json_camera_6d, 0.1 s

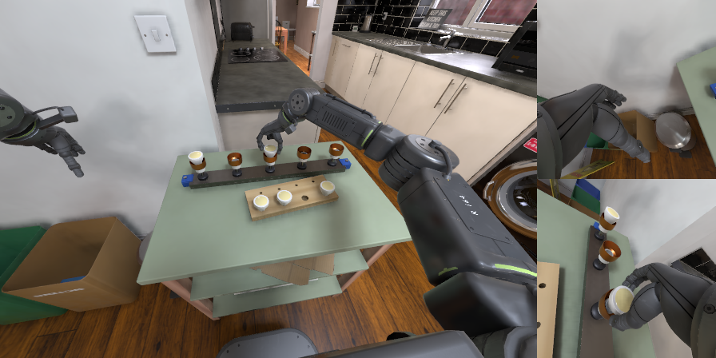R 5 -105 628, 0 71 70, -90 -31 31, 50, tips 13 6 104, 20 69 105, 5 69 104, -9 35 48, -19 35 43. L -447 -41 421, 0 71 70, 61 56 -57, 81, tips 13 10 103, 18 -89 104, 3 -90 105, -11 -90 102, -24 -88 86. Base. Head -9 44. Camera 489, 0 -71 -70
{"right": {"position": [0.005, -0.105, 0.628], "rotation": [-0.437, 0.634, -0.638, -0.899, -0.306, 0.313], "gripper": 0.050, "thumb": [0.013, 0.006, 0.104], "index": [0.020, 0.069, 0.105], "middle": [0.005, 0.069, 0.104], "ring": [-0.009, 0.035, 0.048], "little": [-0.019, 0.035, 0.043]}, "left": {"position": [-0.447, -0.041, 0.421], "rotation": [0.796, -0.426, 0.430, 0.605, 0.560, -0.565], "gripper": 0.081, "thumb": [0.013, 0.010, 0.103], "index": [0.018, -0.089, 0.104], "middle": [0.003, -0.090, 0.105], "ring": [-0.011, -0.090, 0.102], "little": [-0.024, -0.088, 0.086]}, "base": [0.000, 0.000, 0.000], "head": [-0.152, 0.776]}

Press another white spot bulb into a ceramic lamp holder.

{"right": {"position": [0.005, -0.105, 0.629], "rotation": [-0.437, 0.634, -0.638, -0.899, -0.306, 0.312], "gripper": 0.058, "thumb": [0.013, 0.004, 0.104], "index": [0.020, 0.075, 0.105], "middle": [0.005, 0.075, 0.105], "ring": [-0.009, 0.034, 0.052], "little": [-0.018, 0.032, 0.047]}, "left": {"position": [-0.447, -0.041, 0.422], "rotation": [0.796, -0.426, 0.430, 0.605, 0.560, -0.565], "gripper": 0.081, "thumb": [0.013, 0.010, 0.103], "index": [0.018, -0.089, 0.104], "middle": [0.003, -0.090, 0.105], "ring": [-0.011, -0.090, 0.102], "little": [-0.024, -0.088, 0.086]}, "base": [0.000, 0.000, -0.001], "head": [-0.154, 0.776]}
